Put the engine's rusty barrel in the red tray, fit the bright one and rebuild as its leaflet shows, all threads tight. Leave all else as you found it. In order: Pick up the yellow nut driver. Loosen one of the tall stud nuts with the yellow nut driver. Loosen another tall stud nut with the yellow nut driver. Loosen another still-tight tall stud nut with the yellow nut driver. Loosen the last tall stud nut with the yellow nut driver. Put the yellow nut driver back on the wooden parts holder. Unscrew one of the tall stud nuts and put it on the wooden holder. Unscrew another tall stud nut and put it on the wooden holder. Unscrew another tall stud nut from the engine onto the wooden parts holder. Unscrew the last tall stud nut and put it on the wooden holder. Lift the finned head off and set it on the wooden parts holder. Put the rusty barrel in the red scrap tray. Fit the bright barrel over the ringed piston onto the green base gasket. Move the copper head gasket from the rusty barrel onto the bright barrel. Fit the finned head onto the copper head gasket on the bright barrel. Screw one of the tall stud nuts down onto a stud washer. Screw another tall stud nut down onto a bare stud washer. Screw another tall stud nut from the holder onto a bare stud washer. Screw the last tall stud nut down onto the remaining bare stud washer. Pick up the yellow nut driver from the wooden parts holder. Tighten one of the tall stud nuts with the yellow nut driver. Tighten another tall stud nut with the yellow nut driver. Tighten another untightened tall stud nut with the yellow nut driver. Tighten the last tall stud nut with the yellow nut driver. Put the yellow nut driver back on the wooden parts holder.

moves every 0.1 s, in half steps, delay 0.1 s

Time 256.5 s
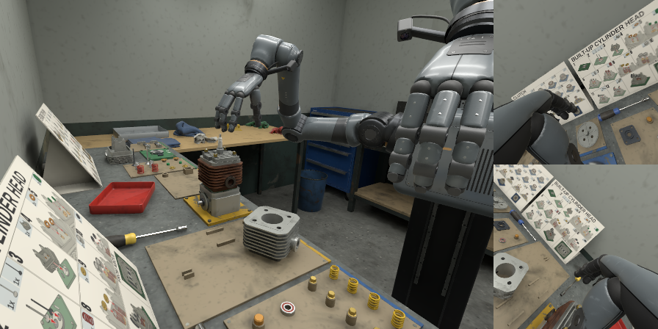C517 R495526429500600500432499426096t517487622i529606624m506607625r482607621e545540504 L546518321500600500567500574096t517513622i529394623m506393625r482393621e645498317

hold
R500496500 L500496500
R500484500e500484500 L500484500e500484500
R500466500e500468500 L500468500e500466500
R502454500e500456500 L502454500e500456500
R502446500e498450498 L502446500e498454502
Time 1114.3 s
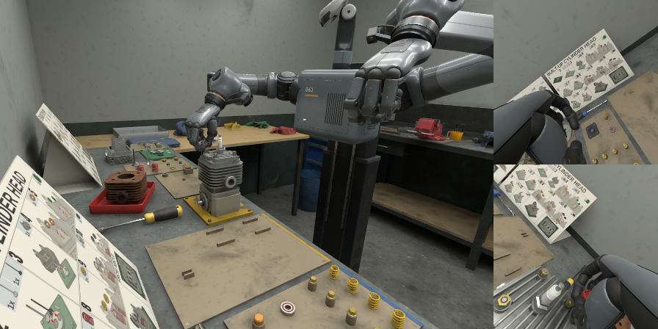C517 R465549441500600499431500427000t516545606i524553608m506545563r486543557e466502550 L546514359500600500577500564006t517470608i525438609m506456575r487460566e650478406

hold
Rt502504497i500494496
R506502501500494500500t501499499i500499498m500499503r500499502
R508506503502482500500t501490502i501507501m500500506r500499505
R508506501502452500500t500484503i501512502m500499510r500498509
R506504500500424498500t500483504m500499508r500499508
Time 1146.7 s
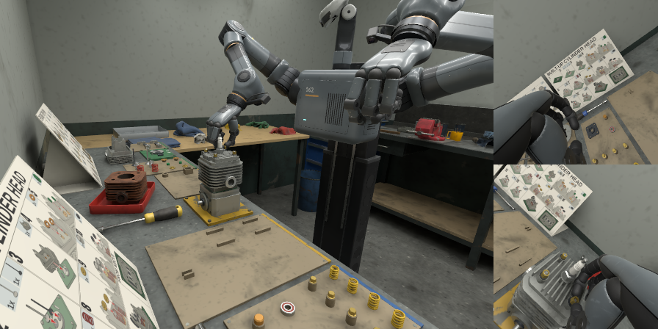C517 R480549449500600500424500435000t516534608i525558609m506544575r487541567e481457544 L547514359500600500577500564006t517470608i525438609m506456575r487460566e650479406

Rt502508495i499490494
R500498500500502500500i499491495m500500497r500500497
Rt502509496i499491495m500500497r500500497
R502498500500504500500m500500497r500500497
R502498500500530500500m500500497r500500497
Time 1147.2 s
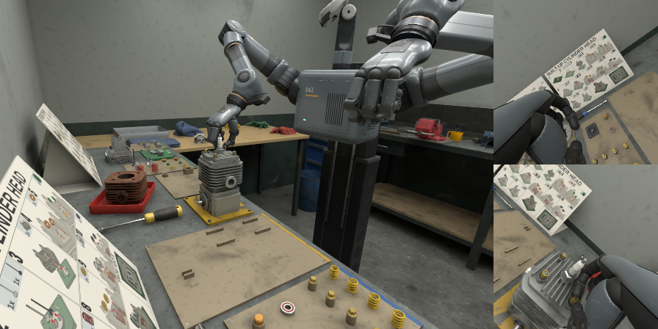C517 R480549449500600500422500437000t516535607i525556609m506544570r487541562e481457543 L546514359500600500577500564006t517470608i525438609m506456575r487460566e650479406

R502500502500576500500m500500497r500500497
R504500502500608502500e528482403
R504500500500618502500t503509496m500500497r500501497
R506500500500618502500e534502399
R506500498500618502500
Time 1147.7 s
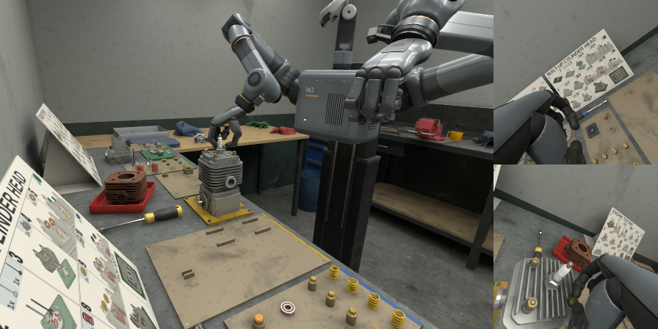C517 R481549450501600499401501513000t515535607i525555608m506544566r487541558e485455526 L547514359500600500577500564006t517470608i525438609m506456575r487460566e650479406

R504500496500610502500t504509496m500501498r500501499
R504500496500596502500e517524440
R504502496502584500500e530510445
R502502496502560500500e543490456
R500500496500528500500
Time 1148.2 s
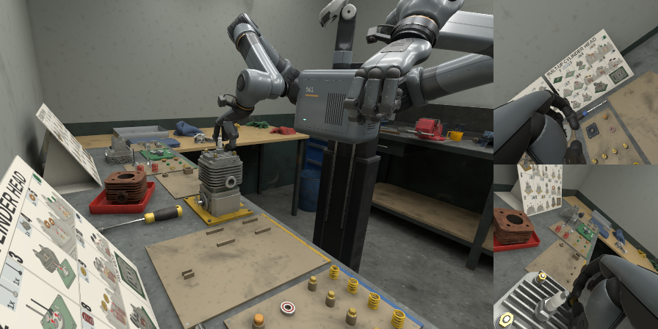C517 R482550450500600500452500588000t515536607i525556609m506545563r486542556e494457505 L547514359500600500577500564006t517470608i525438609m506456575r487460566e650478406

hold
hold
hold
R498500498500496500500t502504499i500496498
R496500498500486500500t500499500i500500501
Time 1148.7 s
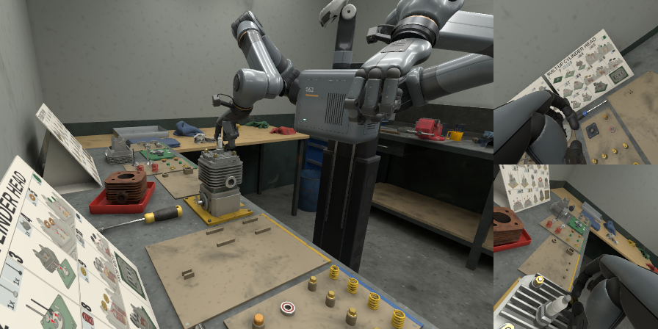C517 R482549449500600500454500589000t516536607i525556609m506545563r486542556e495457505 L547514359500600500577500564006t517470608i525438609m506456575r487460566e650478406

R494500499500446500500i500501500e502480522
R492500503500404500500t500498500i500502500
R494500504500386500500t500498500i500502499
R496500504500384498500t500497500i500503500e482470576
R494500504502382498500t500496500i500503500
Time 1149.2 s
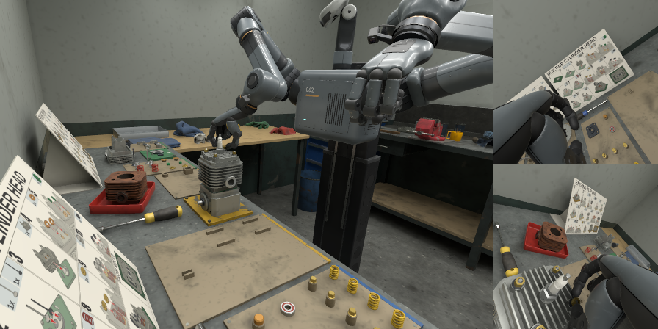C517 R481549449500600500404500526003t515532607i525559609m506545563r486542556e493450518 L547514359500600500577500564006t517470608i525438609m506456575r487460566e650479406

R494500500500382498500
R498502498500382498500t501499500i500502500m500499505r500499504e441528615
R500502498500390498500m500498507r500498506e434556618
R498500500498432498500t501501500m500498507r500498507
R496500502498476500500t501500500m500500506r500499506
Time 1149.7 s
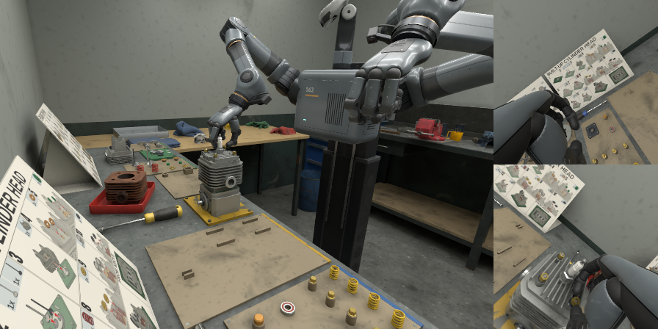C517 R480549449500600500423500437006t516530607i525562609m506543570r487540562e481456543 L546514359500600500577500564006t517470608i525438609m506456575r487460566e650479406

Rt501500500m500501504r500500504
Rm500501503
Rr500500501
hold
R498500502t500505500i499495499
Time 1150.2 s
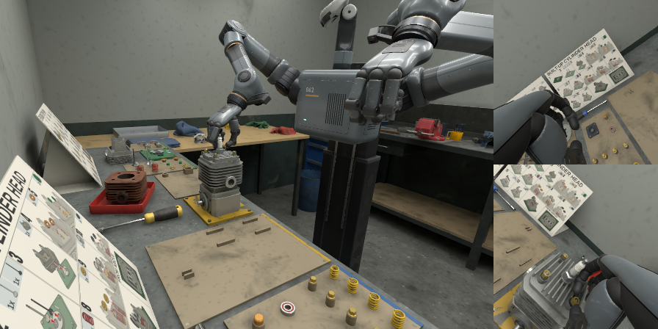C517 R480549449500600500424500435006t517530607i525562609m506544574r487540566e481457544 L547514359500600500577500564006t517470608i525438609m506456575r487460566e650479406

hold
Ri499495500
Rt500503500i499496500
Rt501499499i500499499
Rt502503498i500496497m500500498r500500498
R500500500500502498500t502507496i500493495m500500497r500500497
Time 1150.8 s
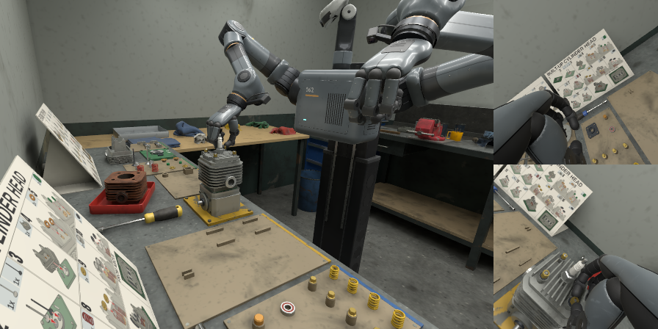C517 R480549449500600500424500435000t517534608i525557609m506544574r487540566e481457544 L547514359500600500577500564006t517470608i525438609m506456575r487460566e650479406

Rt501508496m500500497
R502500500500502500500t501509497i499491496m500500497r500500497
R502500500500504500500m500500497r500500497
R502500502500530500500m500500497
R502500502500576500500t502509496i499491495m500500497r500500497
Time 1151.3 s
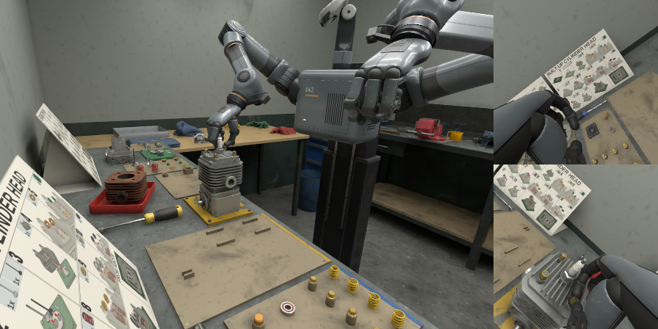C517 R480549449501600500422500437000t517535607i525556609m506544570r487540562e481457544 L546514359500600500577500564006t517470608i525438609m506456575r487460566e650479406

R502502502500606502500m500500497e528482401
R504502502500616502500
R504502500500618502500m500500497r500501498e534502397
R504502498500618502500
R504502498500610502500
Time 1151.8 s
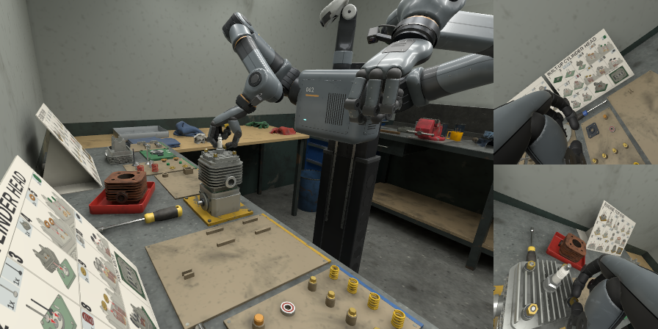C517 R481549450500600499406501534000t516535607i525556609m506544565r487541558e488456516 L547514359500600500577500564006t517470608i525438609m506456575r487460566e650478406

R504502496502594500500m500501499r500501499e517526440
R502502496502584500500e530510447
R502502496500560500500e543490458
R500502496500528500500
hold
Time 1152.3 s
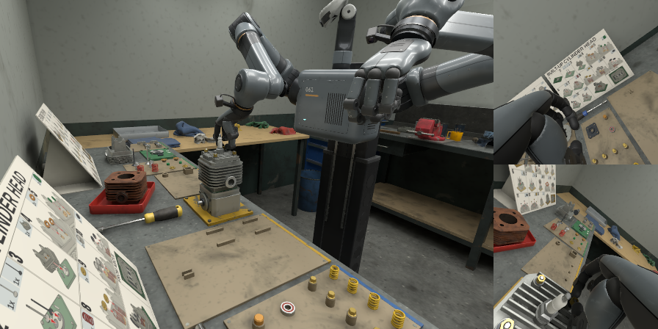C517 R482549450500600500452500588000t516535607i525556609m506545564r487542557e495457505 L546514359500600500577500564006t517470608i525438609m506456575r487460566e650478406

R498502498
Rr500501500
R498502498498496500500t501504498i499496497
R498502498498492500500t500499500i500500501r500499500
R496502498500464500500i500501500r500499500
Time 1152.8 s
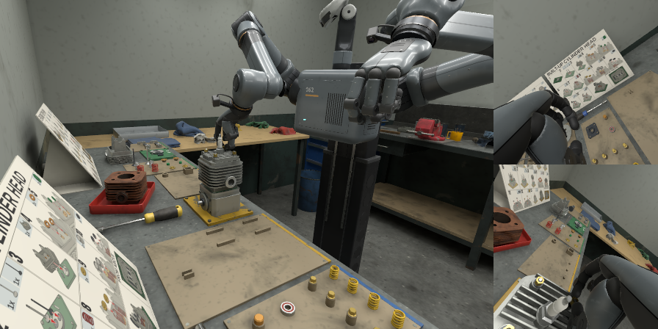C517 R482549449500600500453500588000t516535607i525556609m506545564r486543557e495457505 L547514359500600500577500564006t517470608i525438609m506456575r487460566e650479406

R494500500500420500500t500498500i500502500e499470536
R494498504500392500500t500497500i500503499
R497498506500384500500t500496500i500504500
R496498504500382498500t500496500e477476584
R494500500500382498500
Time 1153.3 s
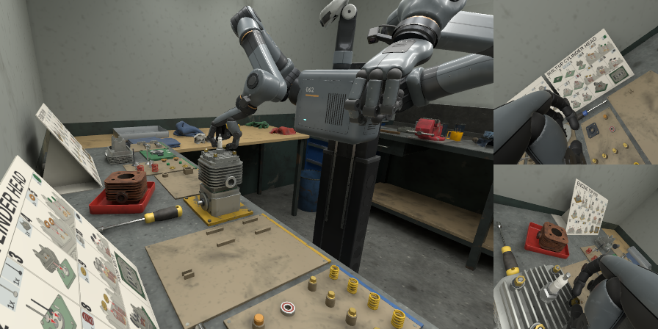C517 R481549449500600500403500525005t516531607i525560609m506545564r487542557e492449520 L547514359500600500577500564006t517470608i525438609m506456575r487460566e650479406

R498500498500380498500t501500500i500502500m500499505r500499504e451514608
R500502498500382498500m500500506r500498506e432550624
R498500500500412498500m500500506r500498506e446554597
R496498502498460500500m500500506r500500506
hold
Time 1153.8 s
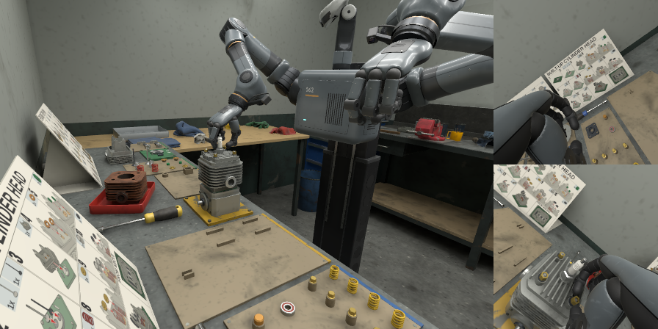C517 R480549449500600501423501436007t517530607i525563609m506545570r487540563e481457544 L546514359500600500577500564006t517470608i525438609m506456575r487460566e650478406

Rm500499504
Rr500500501
hold
Rt501503501i500497500
Rt500504501i499495500
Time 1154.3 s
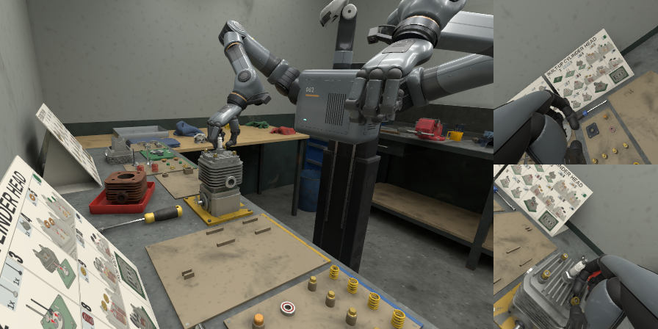C517 R480549449500600500424500435006t517530607i525563609m506544575r487540566e480457544 L547515359500600500577500564006t517470608i525438609m506456575r487460566e650478406

Rt500504500
Rt500503500i499495500
Rt500503500i499495500
R500502500t501501498i500498498
Rt502504497i500495496m500500497r500500498
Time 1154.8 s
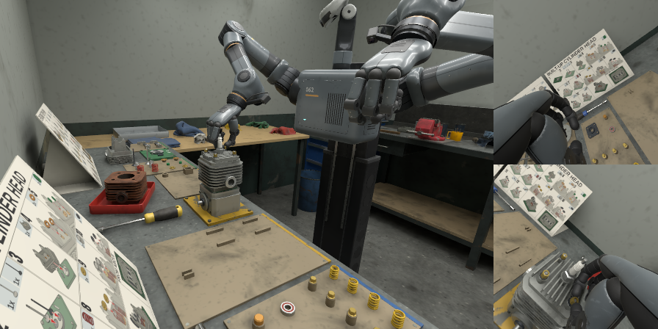C517 R480549449500600500424500435000t517534608i525557610m506544575r487540566e480457544 L547514359500600500577500564006t517470608i525438609m506456575r487460566e650478406

R500502500500502500500t502508495i499492494r500500497
Rm500500497
R502498500500504500500t501509497i499491496m500500497r500500497
R502498502500516500500m500500497r500500497
R502500502500556500500i499491495m500500497r500500497
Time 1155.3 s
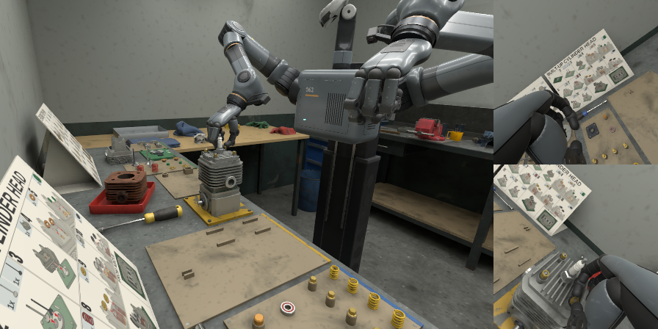C517 R480549449500600500421500438000t516535607i525556609m506544570r487540563e481457543 L546514359500600500577500564006t517470608i525438609m506456575r487460566e650479406

R502502504500596500500m500500497r500500497e527480409
R504502502500614502500t503510496i499490495m500500497
R504500500500618502500m500500497r500501497e535498395
R504502500500618502500
R504502498500614502500m500501498
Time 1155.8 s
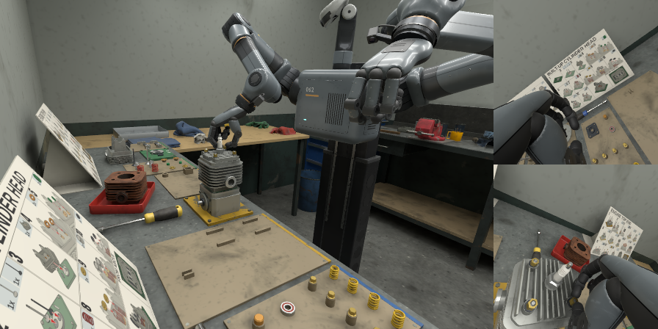C517 R481549450501600499401501515000t515535607i525555609m506544566r487541559e486454523 L547514359500600500577500564006t517470608i525438609m506456575r487460566e650479406

R504502496502602500500m500501498r500501499e520524432
R504502496500588500500
R502504496500572500500e538498451
R500502496500542500500e541486464
hold
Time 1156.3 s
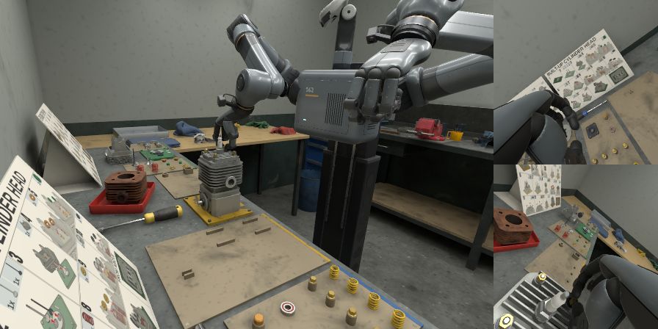C517 R482549450500600500453500588000t515535607i525555609m506545564r487542557e495457505 L546514359500600500577500564006t517470608i525438609m506456575r487460566e650479406

hold
hold
R498504498500496500500t503506497i500493496r500501500
R498504498500484500500t501502499i500498499r500501500
R496504500500444498500t500499500i500501500r500499500
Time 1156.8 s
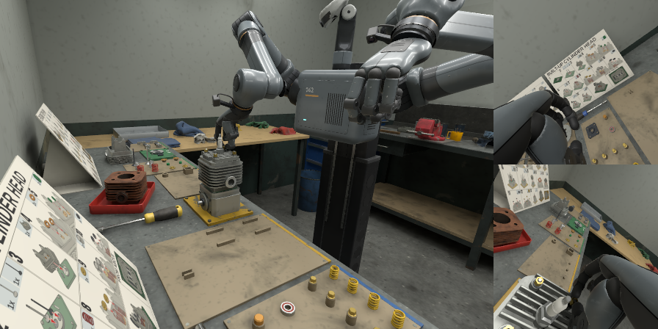C517 R482549450500600500453500588000t515535607i525555609m506545564r486543557e496457505 L547514359500600500577500564006t517470608i525438609m506456575r487460566e650479406

R494502502500404498500t500498500i500501500r500499500e494466547
R492500503500386498500t500498500i500502500
R494500502500382500500t500498500i500502500
R494500500500382500500t501495500i501506499m500499503r500499502e473480589
R496498500500382498500t502495500m500500506r500499505
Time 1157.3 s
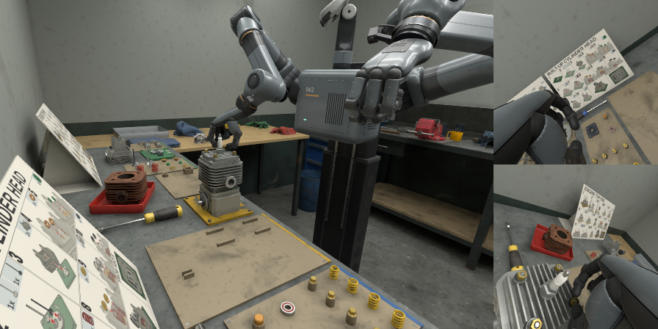C517 R481550450500600500401500516003t515532607i525558609m506545564r487542557e491449522 L547514359500600500577500564006t517470608i525438609m506456575r487460566e650478406

R500498498500380496500t501498500i500503500m500500506r500500506e444526617
R500500498500388498500t501501500m500500506r500499506e432558620
R498500500498430500500m500500505r500499505
R496500500498474500500m500500504
Rr500500502
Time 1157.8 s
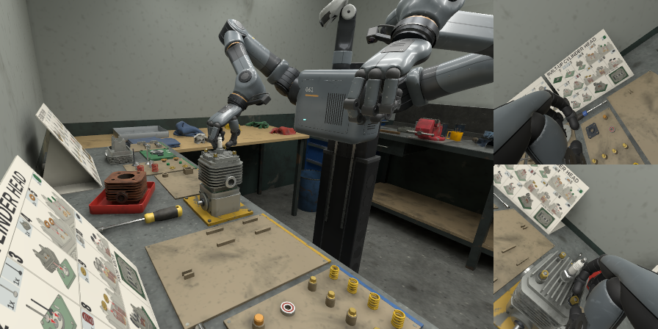C517 R480549450500600500424500436007t517530607i525563609m506544573r487540565e481457544 L546514359500600500577500564006t517470608i525438609m506456575r487460566e650478406

hold
Rm500500501
hold
Rt500504500i499495499
Ri499495500
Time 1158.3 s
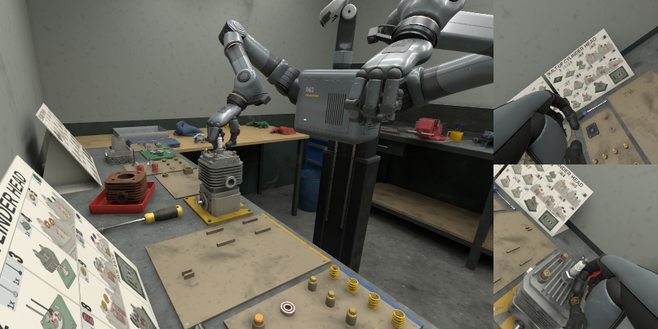C517 R480549449500600500424500435006t517530607i525562609m506544575r487540567e481457544 L546514359500600500577500564006t517470608i525438609m506456575r487460566e650478406

Rt500504500i499495500
Rt500503500i499495500
Rt501499500i500498499
R500500500500502500500t502503498i500496497m500500498r500500498
Rt502507496i500493495m500500497r500500497
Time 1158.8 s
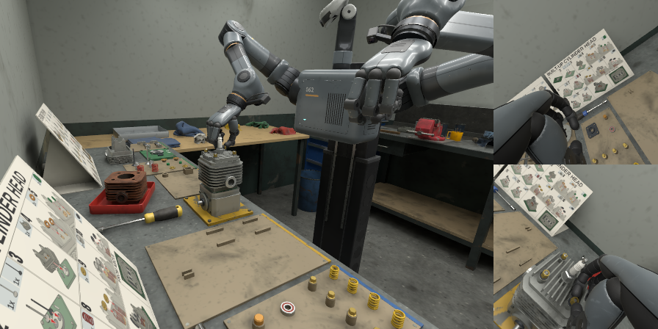C517 R480549449500600500424500435001t517533608i525557609m506544575r487540567e481457544 L547514359500600500577500564006t517470608i525438609m506456575r487460566e650478406

Rt501509496i499492495m500500497
R500498500500502500500t501509496i499491495m500500497r500500497
R500498500500504500500m500500497r500500497
R502500502500530500500t502509496m500500497r500500497
R502500504500576500500m500500497r500500497
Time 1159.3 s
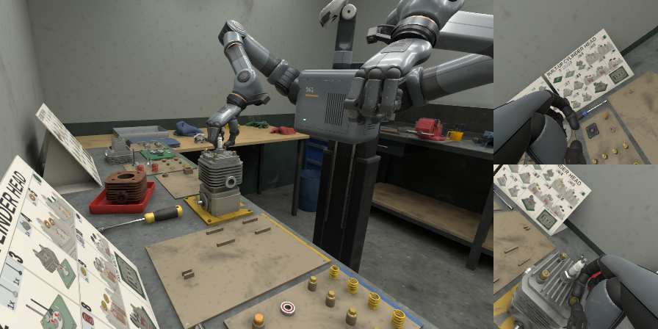C517 R480549449500600500421500439000t517534607i525556609m506544570r487540562e481456541 L546514359500600500577500564006t517470608i525438609m506456575r487460566e650479406

R502500504500608500500e528482403
R504502502500616502500i499491495m500500497r500501497
R504502500500616504500e536502397
R504502500500618502500m500500497
R506502498500610500500t504509496r500501499
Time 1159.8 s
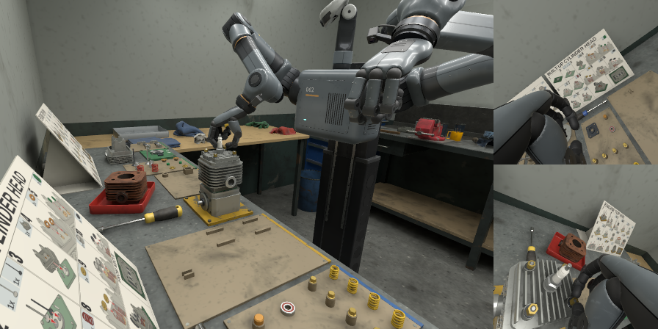C517 R481549450500600499406500534000t515535607i525555608m506544566r487541558e488456516 L547514359500600500577500564006t517470608i525438609m506456575r487460566e650479406

R504502498500594500500e517524440
R504504498502584500500e532508445
R502504498500560500500e544492454
R500504498500528500500
hold
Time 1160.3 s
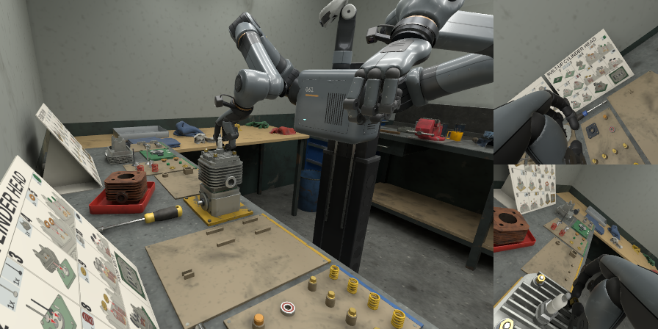C517 R482550450500600500452500588000t515535607i525555608m506544564r487542557e495457505 L547515359500600500577500564006t517470608i525438609m506456575r487460566e650479406

hold
Rm500501499r500501499
R498502498500494500500t502504498i500496498
R498502498500484500500t500499500i500499500m500499500r500499500
R496502500500446500500i500501500m500499501r500499501
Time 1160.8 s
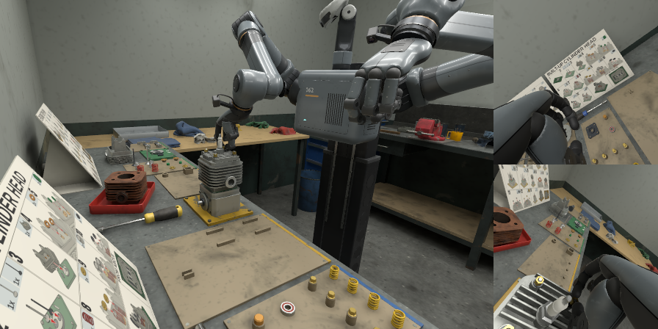C517 R482550450500600500454500589000t516535607i525555608m506545563r486543556e496457504 L547514359500600500577500564006t517470608i525438609m506456575r487460566e650479406

R492500503500404498500t500498500i500502500e496464545
R492500503500386498500t500498500i500502500e491460563
R494500502500382500500t500497500i500503500e480470578
R496500500500382498500t500496500i500503500
R496498498500382498500t500497500e464494599
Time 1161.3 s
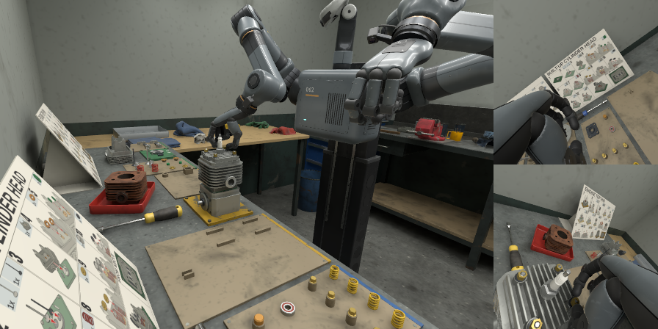C517 R481550450500600500401500515004t515531607i525559609m506544564r487542557e492449522 L547515359500600500577500564006t517470608i525438609m506456575r487460566e650479406

R498500498500382498500t501500501i500503500m500500505r500499504e438532618
R500500498500390498500t502501501m500500506r500499505e430558620
R496498500498432498500m500500506r500499506
R496498500498476500500m500500506r500499506
R500500498498496500500r500500504
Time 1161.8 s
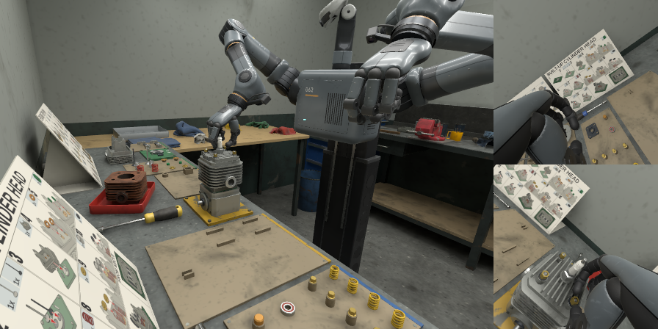C517 R480549450500600500424500436006t517530608i525562609m506544571r487540563e481456544 L546514359500600500577500564006t517470608i525438609m506456575r487460566e650478406

hold
Rm500500501r500500501
Rt501502500i500497500
Rt500505500i499495500
hold
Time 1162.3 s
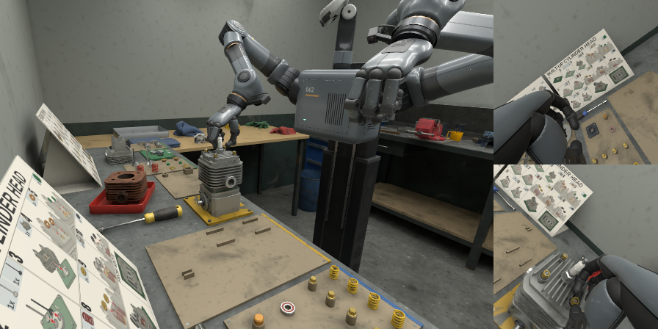C517 R480549449500600500424500435004t517531607i525561609m506544574r487540566e481457544 L546514359500600500577500564006t517470608i525438609m506456575r487460566e650478406

Ri500495500
Rt500498500i499495500
Ri500499500
Rt501503498i500498498m500500499r500500499
R500500502500502500500t501507497i499495496m500500497r500500497
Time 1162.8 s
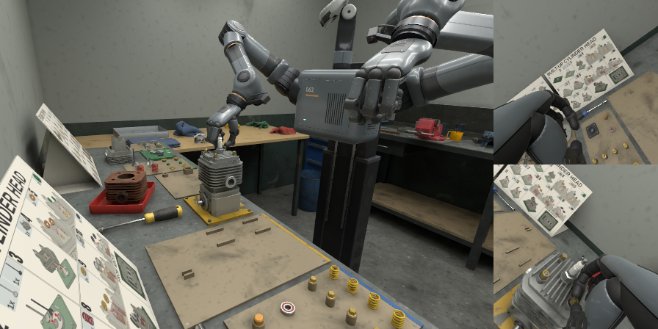C517 R480549449500600500424500435001t517532608i525556609m506544575r487540566e481457544 L546514359500600500577500564006t517470608i525438609m506456575r487460566e650478406

Rt501504499i500497498
R502500500500504500500t501504499i500496498m500500497r500500497
R502500500500512500500m500500497r500500497
R502500502500552500500m500500497r500500497
R502502504500594500500i500495498m500500497r500500497e525482414
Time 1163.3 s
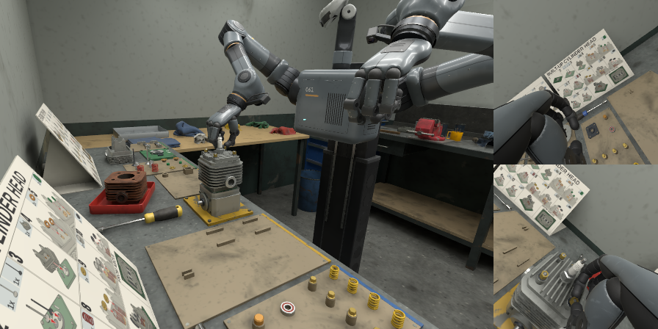C517 R480549449500600500418500443000t517534607i525556609m506544570r487540562e481456540 L546514359500600500577500564006t517470608i525438609m506456575r487460566e650478406

R504502502500614502500t501505498m500500497r500500497
R504502500500618502500t501506498i500494497m500500497e535496393
R504502500500618502500t502507497i500493496m500500497r500501498
R504502500502616502500t502508497i499492496
R504502498502604500500t502509496i499491495m500501498r500501499e522524430
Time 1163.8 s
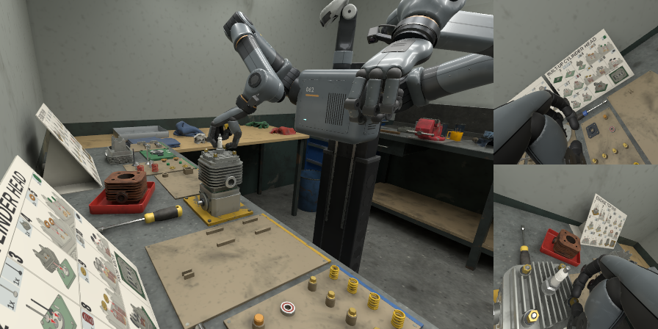C517 R481549450500600499410500544000t516534607i525555609m506544565r487541558e489456514 L547514359500600500577500564006t517470608i525438609m506456575r487460566e650478406

R504504496500588500500t503510496r500501499
R504504498500574500500r500501499e538500451
R502504498500544500500r500501499e539488465
R500502498500516500500
R500502498
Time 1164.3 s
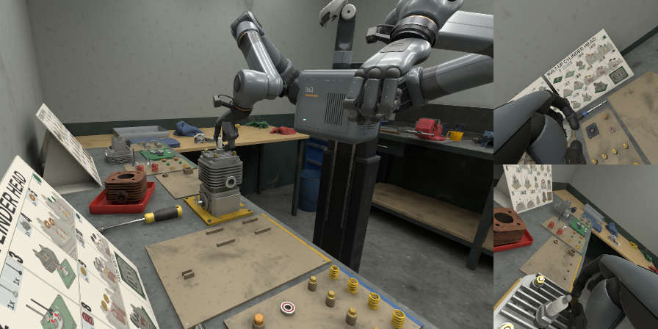C517 R482550450500600500455500589000t516535607i525555609m506545564r486542556e496457504 L547514359500600500577500564006t517470608i525438609m506456575r487460566e650478406

hold
R500502498500498500500t502506497i499493496
R500502498500494500500t501502499i500498499
R498502498500482500500t500499500i500501500
R496502500500442498500t500498500i500501500
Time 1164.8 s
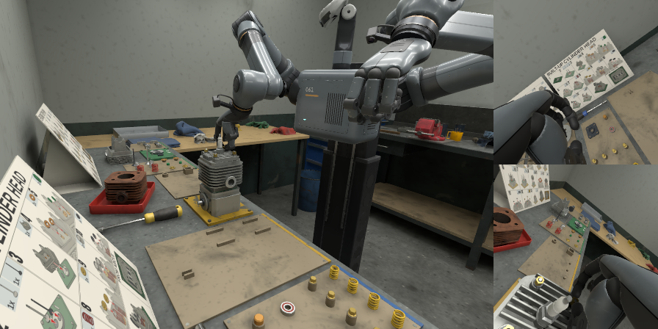C517 R482550450500600500452500588000t516535607i525556609m506545564r486542556e496457505 L547514359500600500577500564006t517470608i525438609m506456575r487460566e650478406

R494500502500402498500t500498500i500502500e496464548
R494498504500384498500t500497500i500502500
R494496504500382500500t500496500i500505500m500499502r500499502
R494498500500382500500t501496500m500500506r500499505e473480591
R496500498500382498500t501498500m500498507r500498506
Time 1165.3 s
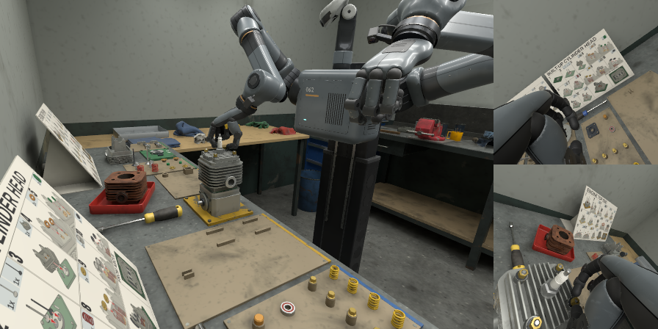C517 R481549450500600500401500514005t516530607i525560609m506544565r487542557e492449523 L547514359500600500577500564006t517470608i525438609m506456575r487460566e650479406

R500500496500382496500t501501500m500499507r500498506e432538622
R500498498500392498500i500501500m500500505r500499505e430558618
R494498500498436500500r500500504
R496500502498478500500m500501502
R502500498498496498500
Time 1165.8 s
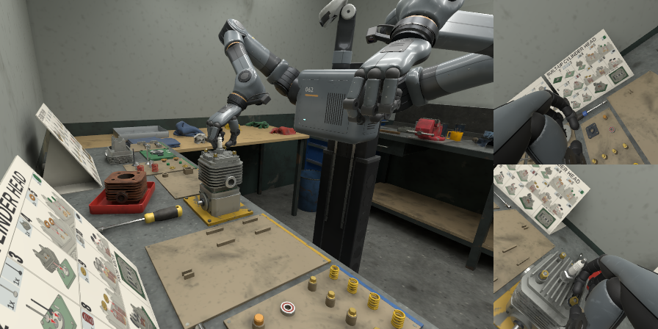C517 R480549450500600501423500436006t517530607i525562609m506544574r487540565e481456543 L546514359500600500577500564006t517470608i525438609m506456575r487460566e650478406

Rm500500501
hold
hold
Ri500499500
Rt500504500i499495500
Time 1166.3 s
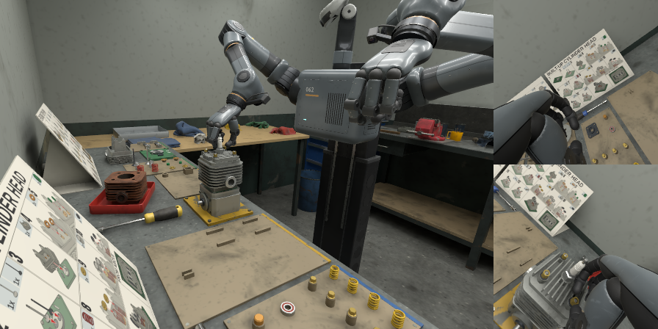C517 R480549449500600500424500435006t517530607i525563609m506544575r487540566e481457544 L546514359500600500577500564006t517470608i525438609m506456575r487460566e650478406

hold
R500500500500502500500i499495500
Rt500498500i499495499
Ri500497500
Rt501502499i500497498m500500499
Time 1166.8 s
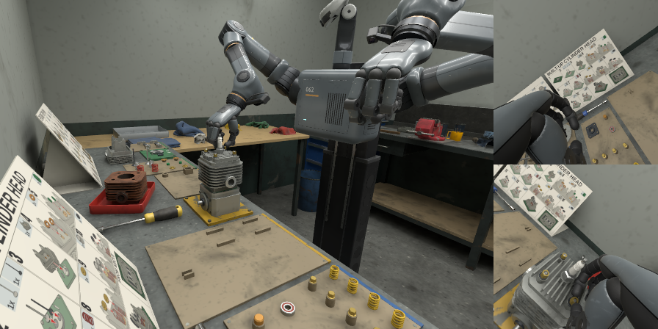C517 R480549449500600500424500436001t517532607i525556609m506544575r487540566e481457544 L547514359500600500577500564006t517470608i525438609m506456575r487460566e650478406

Rt501507497i499494496m500500497r500500497
R502500502500502500500t501505498i500496497
R502500502500504500500t501505499i500495498m500500497r500500497
R502500502500512500500m500500497r500500497
R502500502500552500500t501506498i499493497m500500497r500500497
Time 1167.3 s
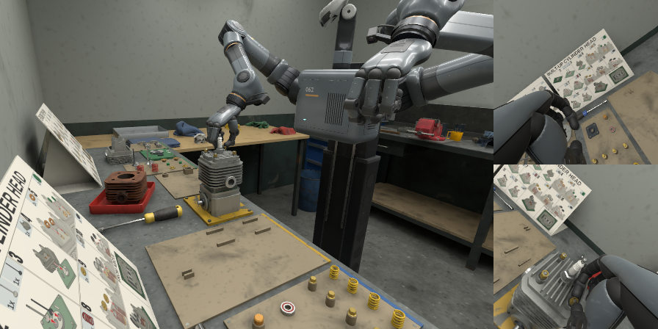C517 R480549449501600500422500438000t517534607i525556609m506544571r487540563e481457543 L546514359500600500577500564006t517470608i525438609m506456575r487460566e650478406

R502502504500594502500t501507497i499492495m500500497r500500497e525482412
R504502502500614502500m500500497r500500497
R506502500500618502500t502508496i499492495m500500497e537496393
R506502500500618502500t503509496m500500497r500501498
R506502498500616502500m500500497
